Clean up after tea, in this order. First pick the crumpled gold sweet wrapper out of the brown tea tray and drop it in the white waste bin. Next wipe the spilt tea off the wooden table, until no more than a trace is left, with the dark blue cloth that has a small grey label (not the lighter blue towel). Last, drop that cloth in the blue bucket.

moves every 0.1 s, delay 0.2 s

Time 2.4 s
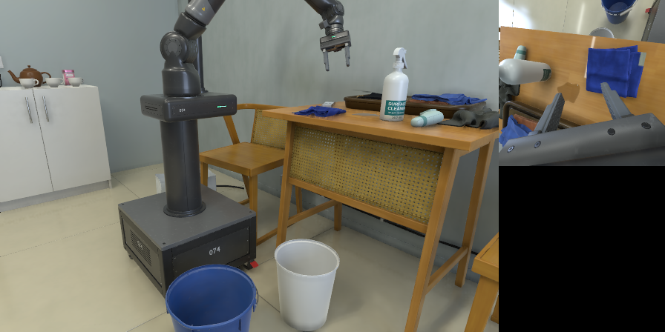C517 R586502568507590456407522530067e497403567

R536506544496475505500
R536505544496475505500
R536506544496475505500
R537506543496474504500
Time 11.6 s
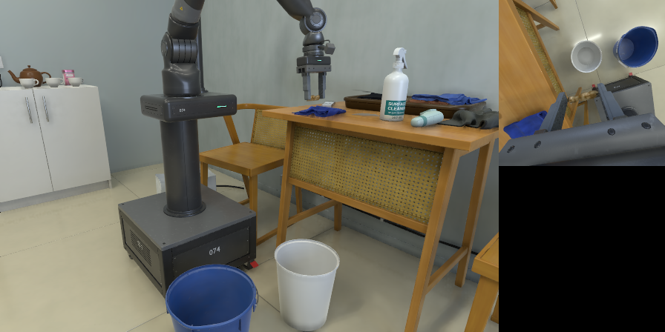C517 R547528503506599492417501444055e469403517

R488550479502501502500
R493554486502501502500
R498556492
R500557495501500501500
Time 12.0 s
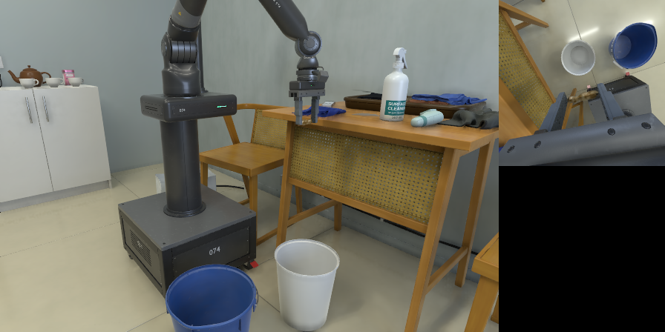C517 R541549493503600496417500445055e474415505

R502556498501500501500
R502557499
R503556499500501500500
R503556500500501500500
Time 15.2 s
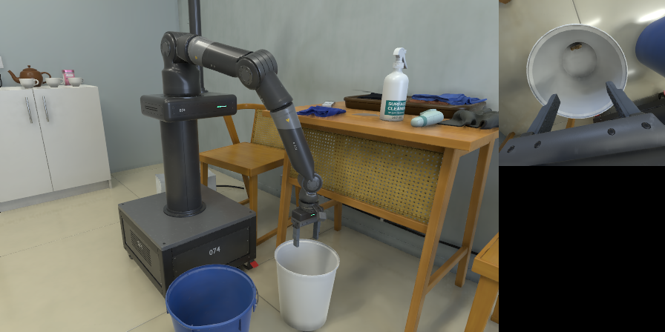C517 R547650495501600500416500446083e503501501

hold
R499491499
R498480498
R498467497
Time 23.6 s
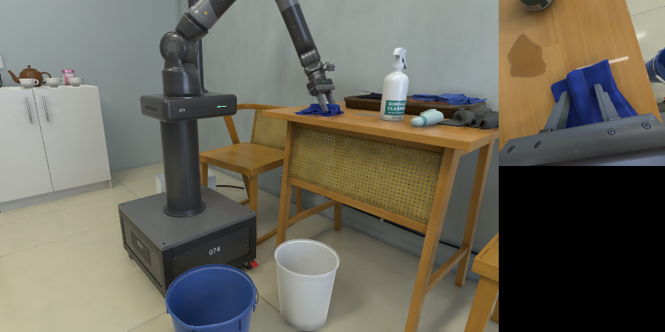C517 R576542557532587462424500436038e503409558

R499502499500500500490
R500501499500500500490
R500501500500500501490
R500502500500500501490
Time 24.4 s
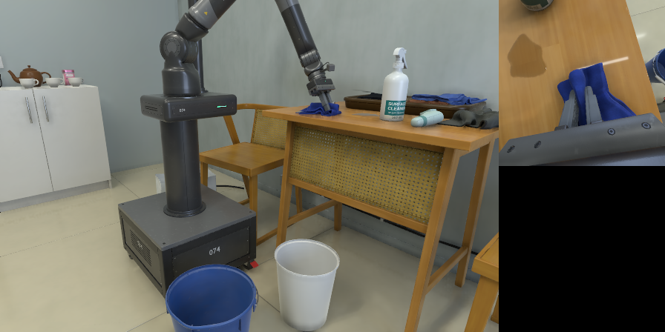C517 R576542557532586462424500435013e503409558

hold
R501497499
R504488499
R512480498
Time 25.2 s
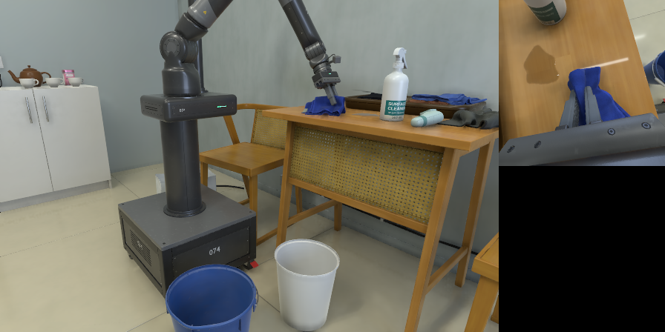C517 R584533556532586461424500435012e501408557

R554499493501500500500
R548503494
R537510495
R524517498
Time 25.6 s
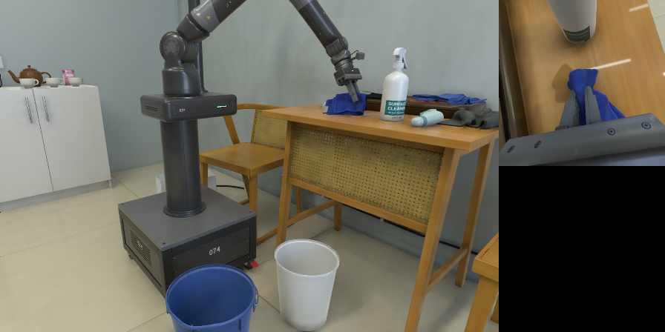C517 R606533553531587462423500436012e511420553

R515522498
R508520498
R504514496
R498507497
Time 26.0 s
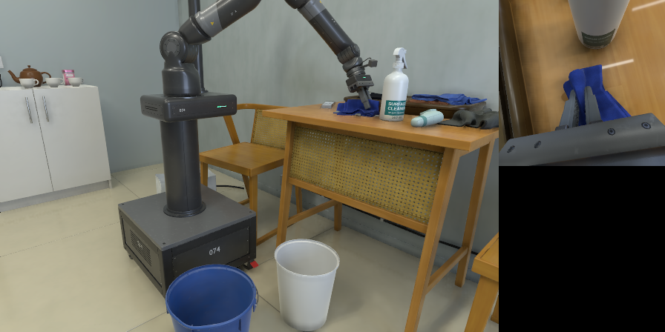C517 R613541552532587462423500436012e517429554

R490504500
R490503506
R498502515
R508502518
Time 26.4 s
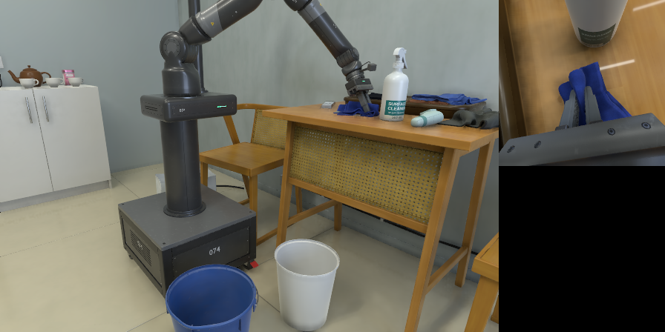C517 R611542552533586462424501435012e517428554

R517502515
R521502505
R520502495
R514502485
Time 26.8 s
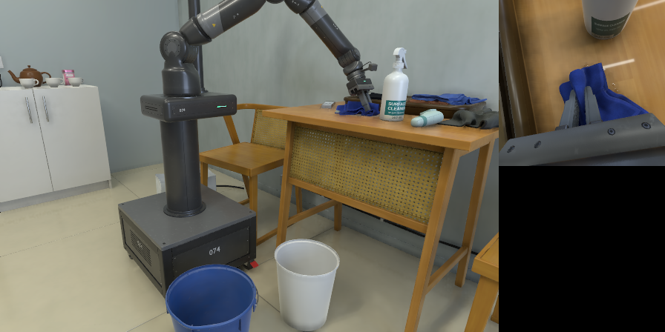C517 R617542557532587462423500436012e520433557

R506502479
R497502477
R489502476
R483502479e492490487
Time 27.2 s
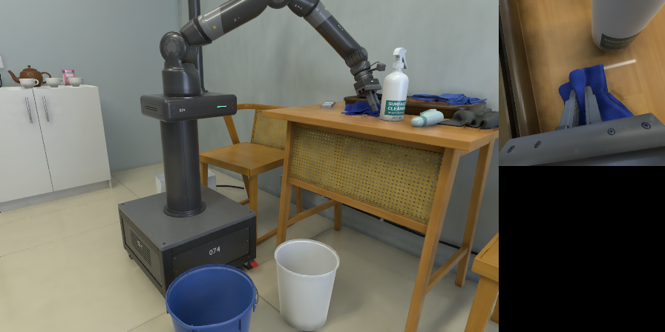C517 R620542550532587462424501435012e520435553

R479502483e490488489
R476502489e490486493
R475502495e490485498
R475502503e492486502
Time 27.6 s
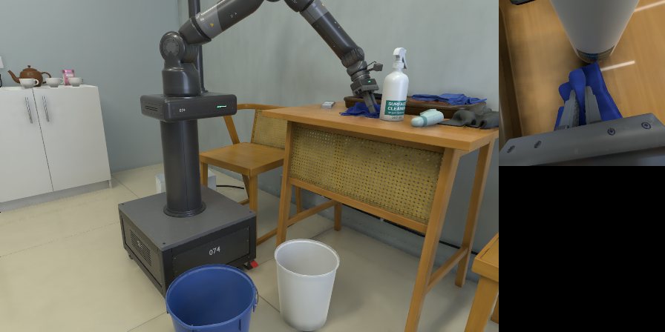C517 R613542543533586462424501435012e516429549

R478502511e494488506
R484502518e497493509
R492502522e501497511
R499502525e504502511
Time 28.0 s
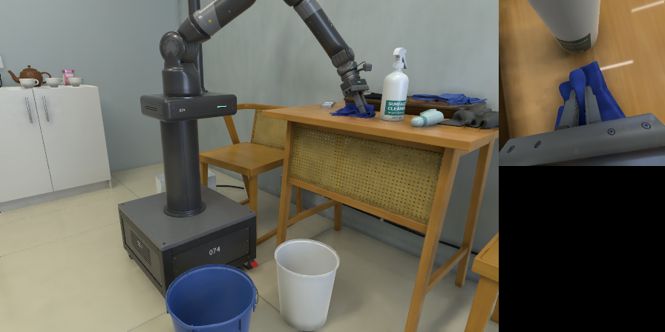C517 R605542547533586462424500436012e513424552

R505502525e507506511
R511502523e508510510
R515502521500500500500e510512509
R519502517
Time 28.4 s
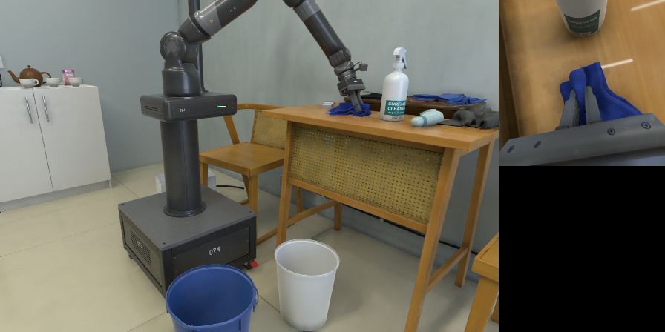C517 R606542556532587462423500436012e515425556

R521502514
R523502509
R524502502
R523502495
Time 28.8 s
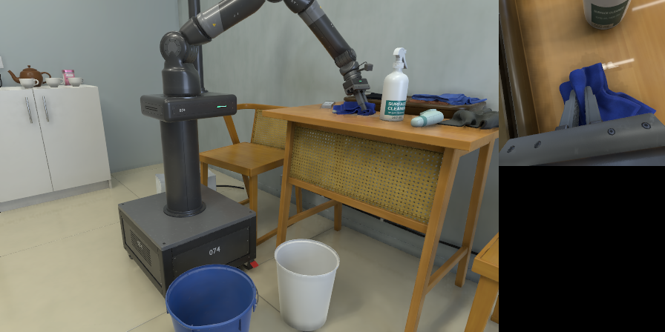C517 R615542561532586461423499436012e520432559

R520502488
R515502482
R508502477
R501502475
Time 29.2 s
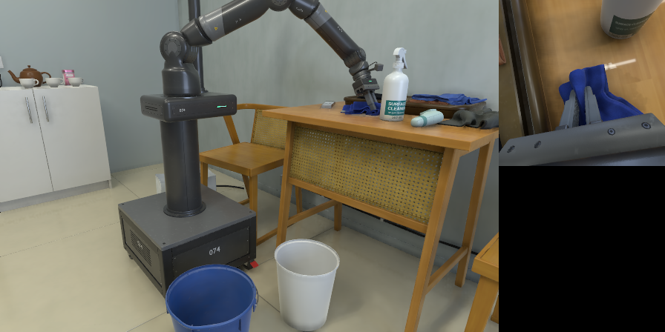C517 R623542557532587462423500436012e522438557

R494502475500500500500
R488502477
R484502478
R480502482
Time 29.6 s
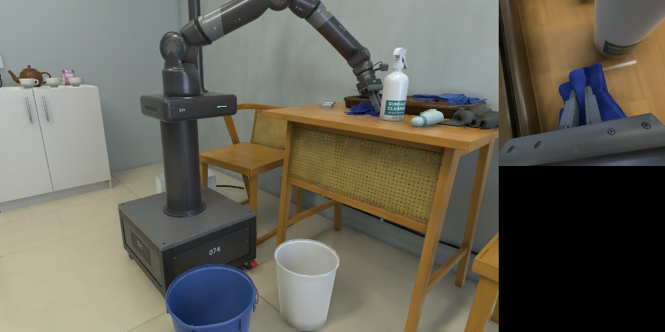C517 R622542548533586462424501436012e521436552

R477502485
R475502491
R475502497
R475500502
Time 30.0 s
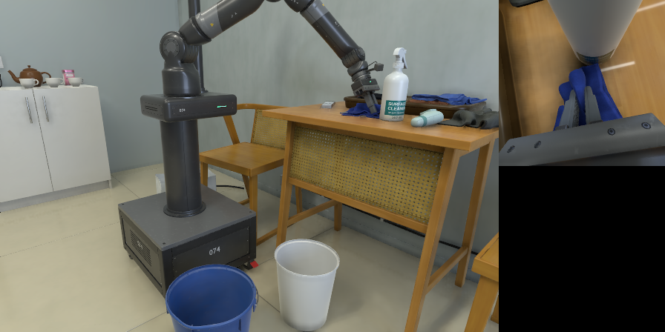C517 R613542542533586462424501435012e516429550

R476496504
R475487504e485479498
R474473500
R470464496
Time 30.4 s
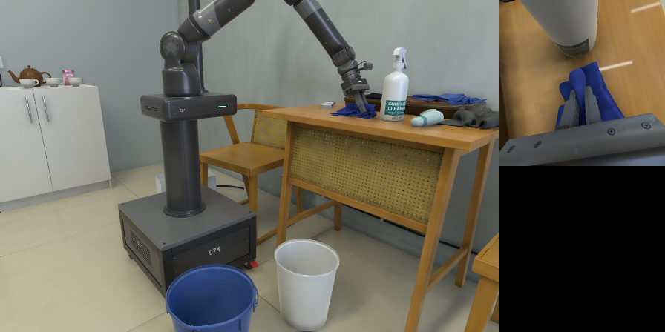C517 R603540544532586462424500435012e511422550

R464460495
R459461494
R455464493
R455467493
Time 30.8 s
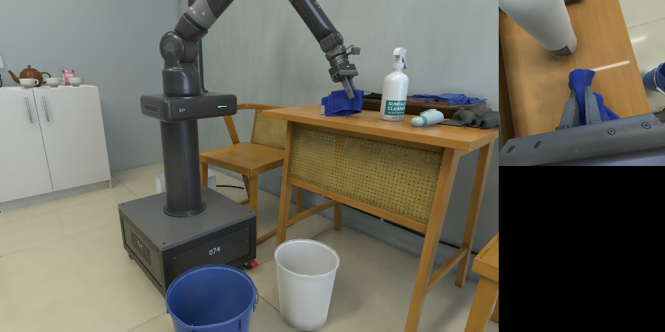C517 R589524542533586462424500435012e497406549

R458469494
R465475495
R474482496
R485490498
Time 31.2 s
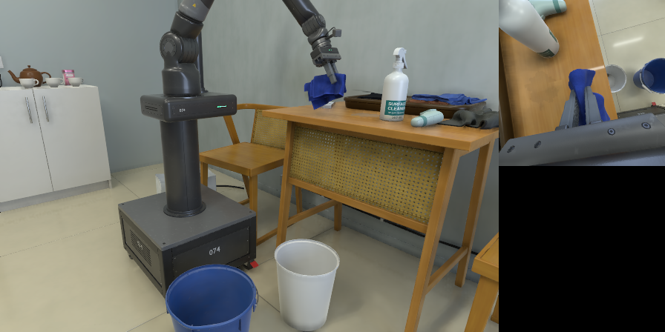C517 R571511540533586462424500435012e479392552

R494495499
hold
hold
hold
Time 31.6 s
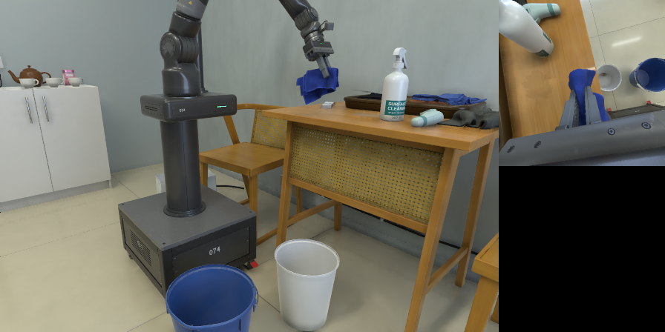C517 R567509539532587462424500436012e475390553

hold
hold
hold
hold
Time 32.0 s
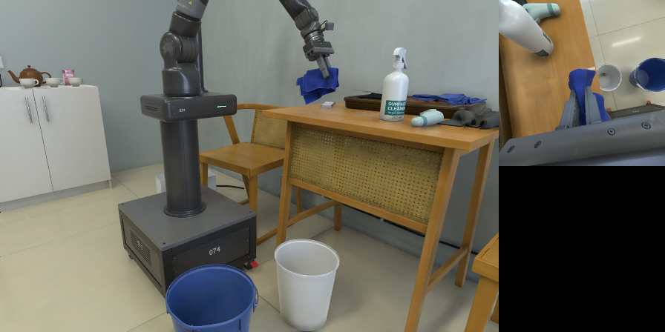C517 R567509539532587462424500435012e475390552

hold
hold
R493501494502502500500
R484503486503503501500
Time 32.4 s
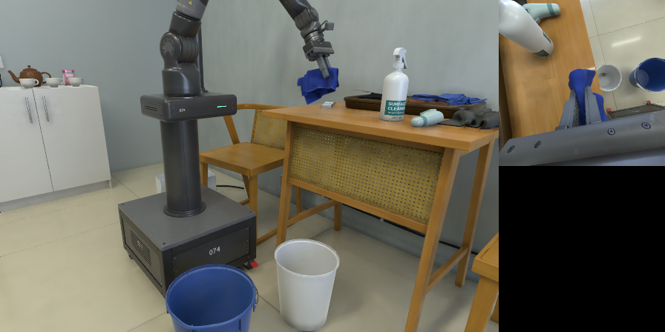C517 R567509539532587462424500435012e475390552

R474505477504504502500
R467507471506506503500
R462510466507507503500
R460514464507508503500
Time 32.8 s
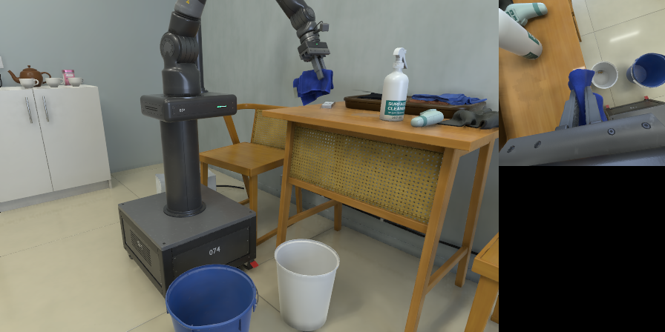C517 R558511530528589465420502440012e470388550

R459516464506508503500
R459518464506507504500
R460521465506507504500
R462524465506507503500
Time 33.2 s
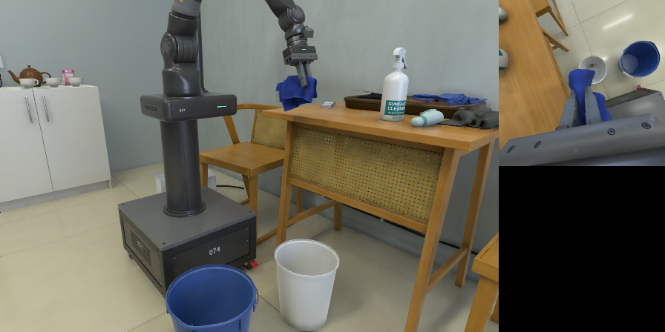C517 R540517515520594471414503449012e463387543

R463526466506507503500
R463527466506507503500
R464530467505506502500
R465532468505506502500
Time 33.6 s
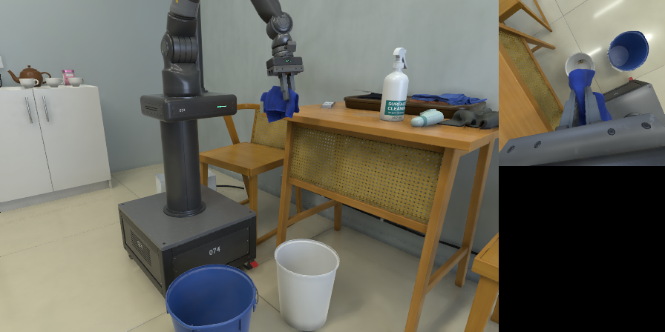C517 R525528501514597478409503458012e461390532

R468534470504505502500
R469536470504505502500
R470538472504505502500
R471539472503505502500
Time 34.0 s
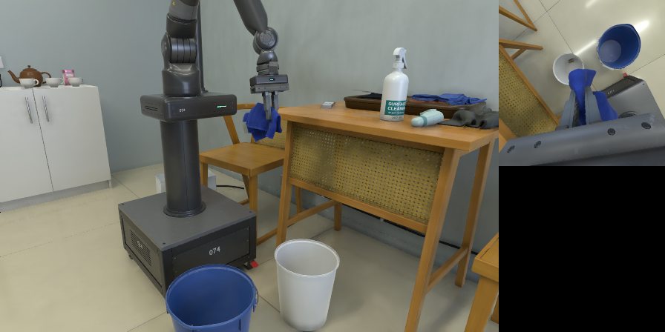C517 R511543488509598484406503465012e460398518

R472540473503504502500
R472541473503504502500
R473542473503504501500
R473542474503504501500
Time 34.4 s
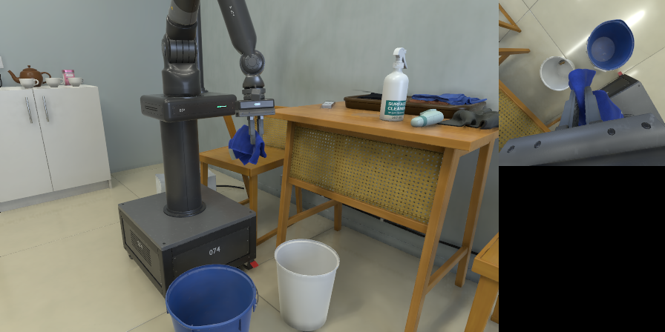C517 R499560477506599489404502471012e461410504

R473542474503504502500
R473541474503504502500
R474542475503503501500
R475544476502503501500
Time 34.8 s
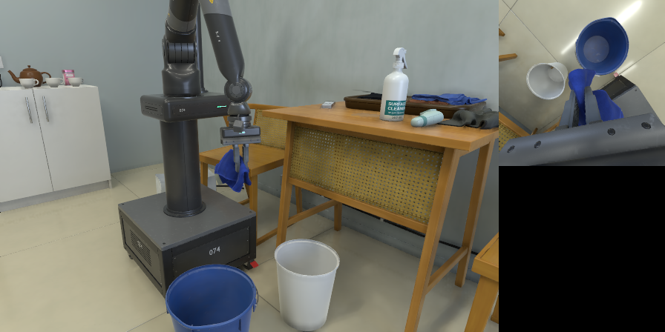C517 R487578466503600493403501476012e457425489

R477546478502504501500
R479547479502503502500
R480549481502503501500
R483550484501503501500
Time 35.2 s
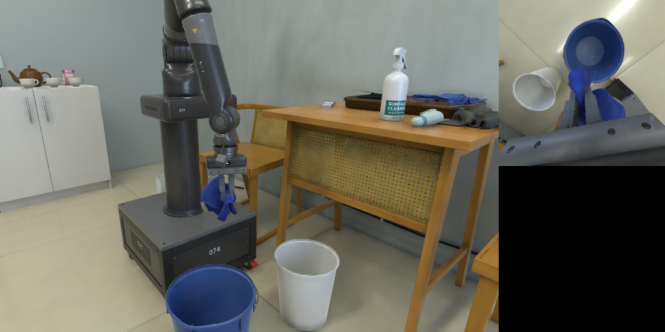C517 R477598456501600497402501480012e450444477

R484551486501502501500
R487552487501502501500
R489554489
R491554492500501500500
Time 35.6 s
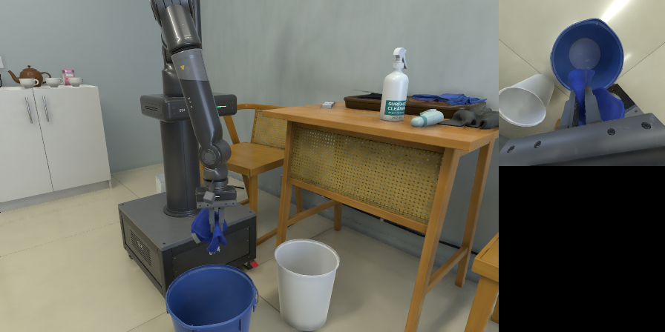C517 R471620450500600500401500483012e445466470

R493550494
R496545495
R498534497
R498523499
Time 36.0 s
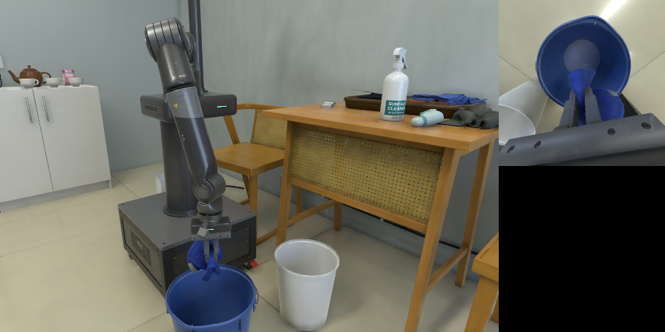C517 R468641447500600500401500484012e442488469

R499511499
hold
hold
hold
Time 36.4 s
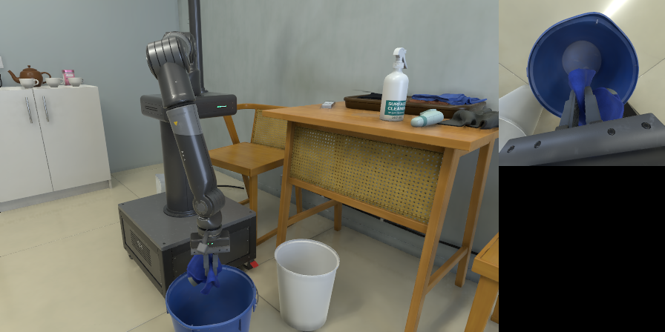C517 R467648446500600500401500484012e442495469

hold
hold
hold
hold
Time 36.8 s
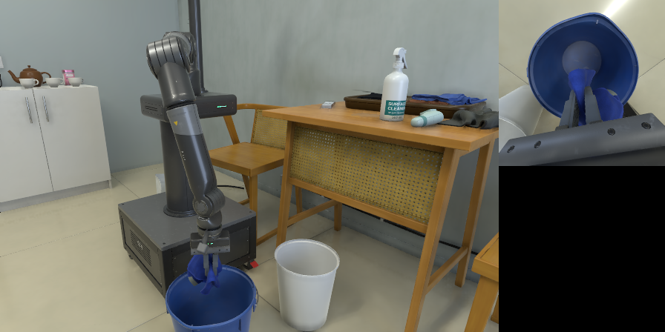C517 R467648446500600500401500484012e442494469

hold
hold
hold
hold
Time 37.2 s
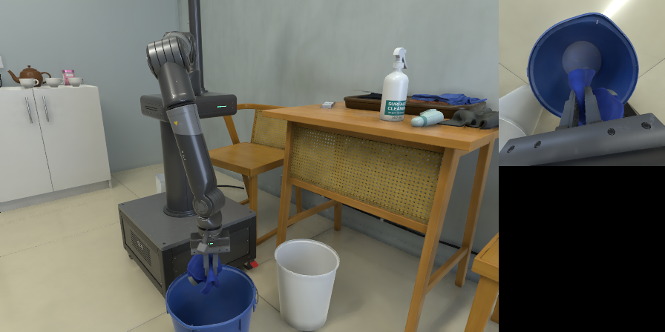C517 R467648446500600500401500484012e442494469

hold
hold
R500499500500501500540
R500500500500500500540
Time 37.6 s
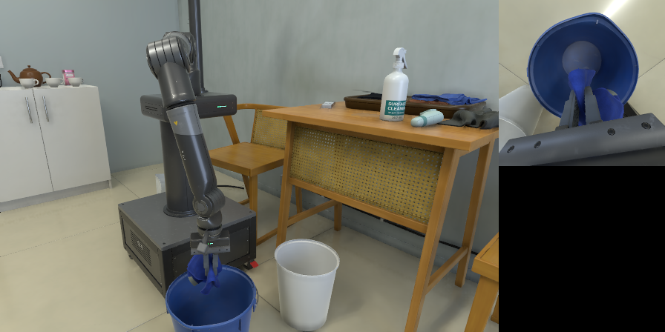C517 R467648446500600500401500484012e442494469

R500500500500500500540
R500500500500500500540
R500499500500500500540
R500499500500500500540
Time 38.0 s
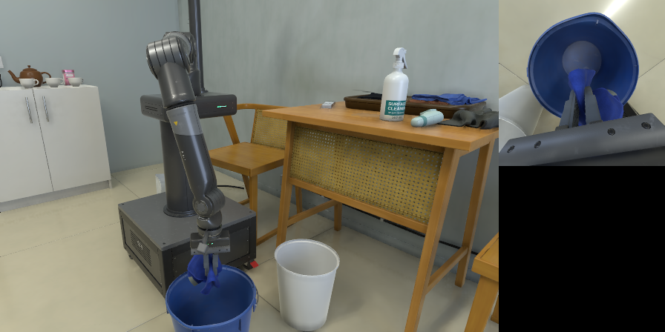C517 R467648446500600500401500484022e442494469

R500500500500501500540
R500500500500501500540
R500500500500500500539
hold
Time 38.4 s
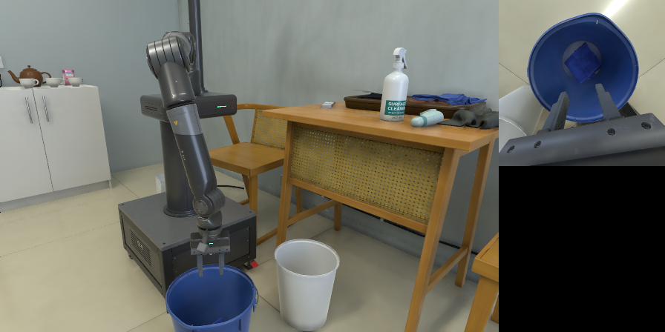C517 R467648446500600500401500484058e442494469

hold
hold
hold
R500494500
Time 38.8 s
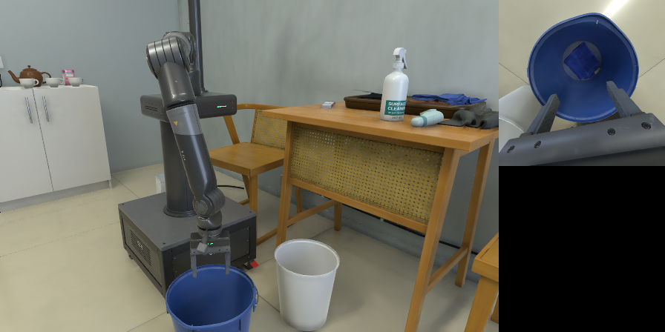C517 R467648446500600500401500484088e442494469

R500485500
R500473500
R500462500
R501456500
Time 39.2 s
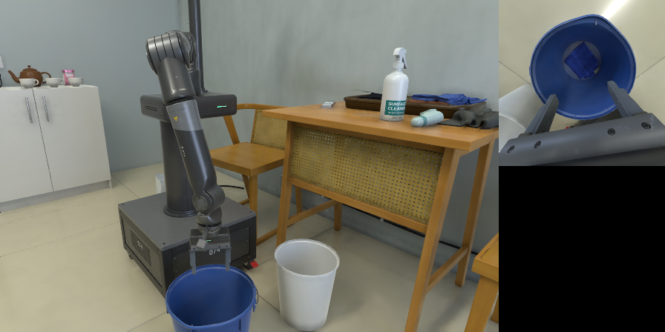C517 R467642446500600500401500484088e443488469

R500455500
R500463500
R500473500
R500485501
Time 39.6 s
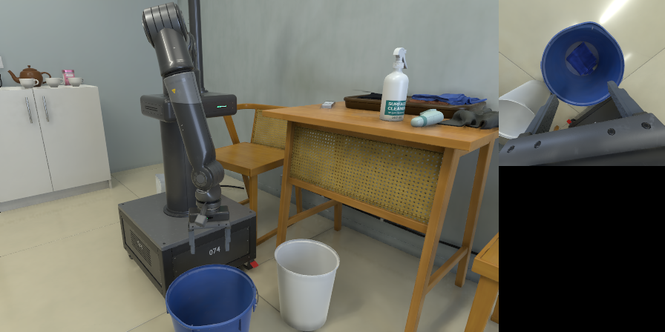C517 R467624446500600499401500484088e441471469

hold
R500499500
hold
hold
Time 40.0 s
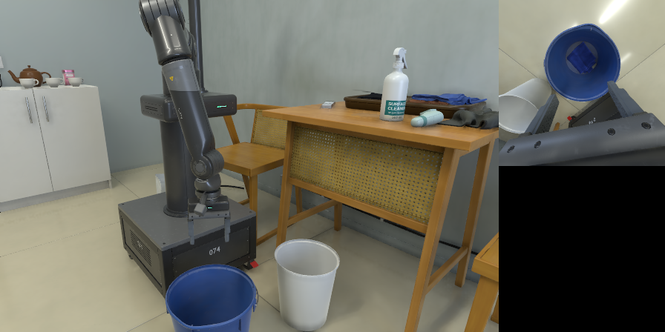C517 R467620446500600500401500484088e440467469

hold
hold
hold
hold
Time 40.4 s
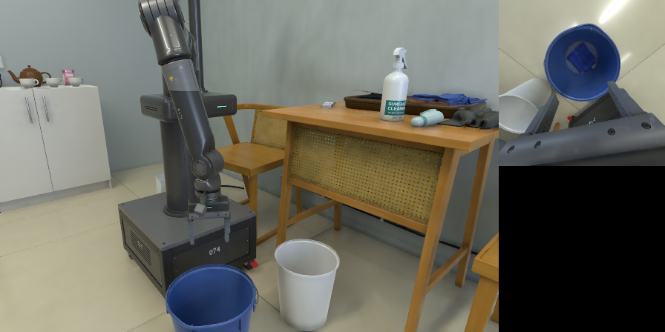C517 R467620446500600500401500484088e440468469

hold
hold
hold
hold
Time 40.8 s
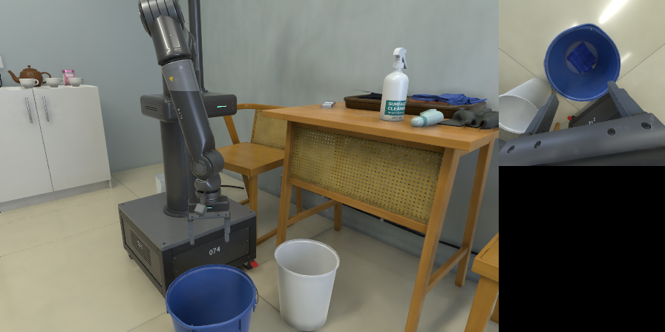C517 R467620446500600500401500484088e440468469

hold
hold
hold
hold
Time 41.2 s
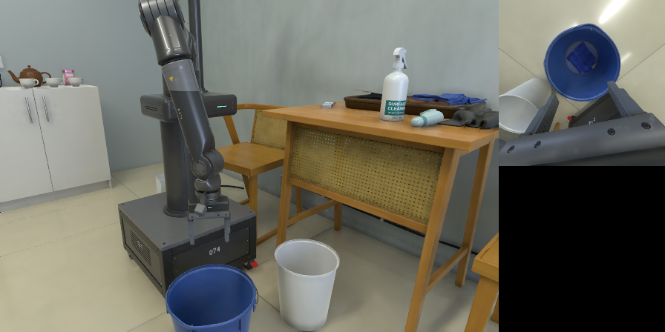C517 R467620446500600500401500484088e440468469

hold
hold
hold
hold
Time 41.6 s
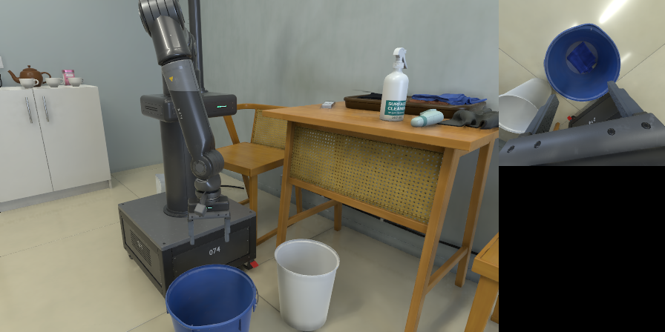C517 R467620446500600500401500484088e440468469

done
